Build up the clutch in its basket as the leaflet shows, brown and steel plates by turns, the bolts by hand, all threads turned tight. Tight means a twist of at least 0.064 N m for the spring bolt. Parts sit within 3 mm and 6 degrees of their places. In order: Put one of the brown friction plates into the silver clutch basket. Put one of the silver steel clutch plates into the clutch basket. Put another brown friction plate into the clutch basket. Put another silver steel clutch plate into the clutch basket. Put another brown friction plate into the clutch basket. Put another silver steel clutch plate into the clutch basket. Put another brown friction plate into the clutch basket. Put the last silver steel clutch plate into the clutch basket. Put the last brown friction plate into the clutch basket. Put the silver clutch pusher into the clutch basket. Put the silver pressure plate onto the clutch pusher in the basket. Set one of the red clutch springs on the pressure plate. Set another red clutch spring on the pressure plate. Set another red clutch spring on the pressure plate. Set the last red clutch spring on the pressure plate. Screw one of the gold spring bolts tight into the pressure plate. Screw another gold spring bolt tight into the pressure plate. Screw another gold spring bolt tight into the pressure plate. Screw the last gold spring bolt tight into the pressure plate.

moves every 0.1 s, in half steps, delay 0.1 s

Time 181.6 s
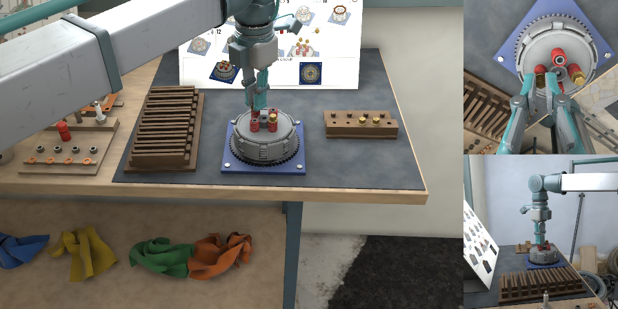C541 R506618424500600499557499417011e489561406

R497500498500646500500
R498500499500648500500
R498500499500648500500
R497500501500648500500
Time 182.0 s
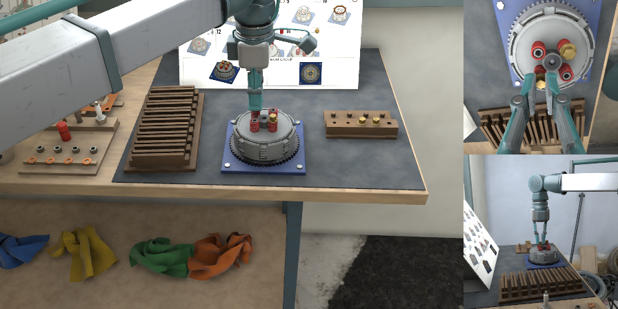C541 R506618423500600499477499403011e489561405

R497500501500646500500
R497500501500646500500
R497500501500646500500
R497500501500644500500
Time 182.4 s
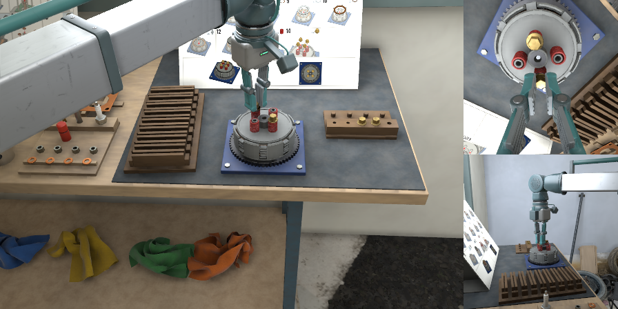C541 R506618423500600500412500452011e489561405

R497500501500626500500
R497500501500600500510
R499500502500562500509
R499500502500532500500
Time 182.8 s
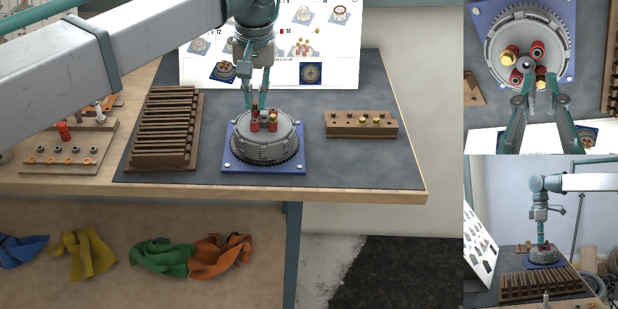C541 R506618423500600500403500523011e489561405

hold
R500500500500494500500
R500500500500454500500
R500500500500408500500
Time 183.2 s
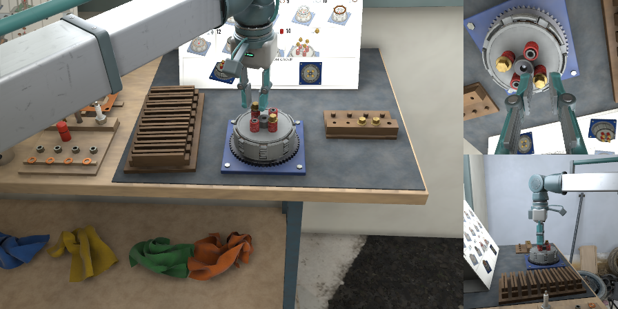C541 R505618423500600500407500536020e489561405

R500500500500372500500
R500500500500358500500
R500500500500354500500
R500500500499354502500
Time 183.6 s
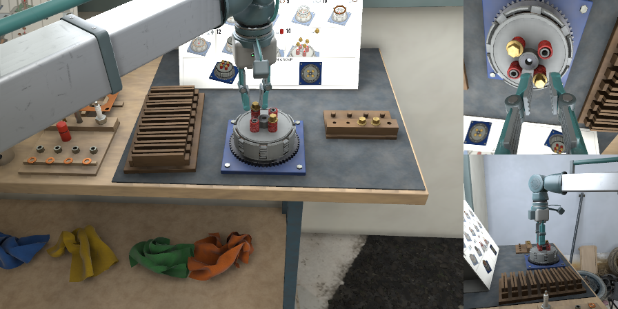C541 R505618423500600500403500478020e489561405

R500500500499354502500
R500500500499352502500
R500500500502352501500
R500500500502352501500
